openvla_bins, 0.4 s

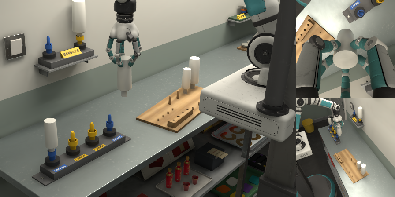R -87 -139 1620, -3 90 43, -77 -30 57, 43, tips 0 -29 146, 28 -9 146, 17 24 146, -18 24 146, -29 -9 146. Base. Camera 865, 4 -90 -42

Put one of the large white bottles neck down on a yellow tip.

81 150 70 128 128 128 46 128 128 128 128 128 128 128 128 128 128 128 128 128 128 128 128 128 128
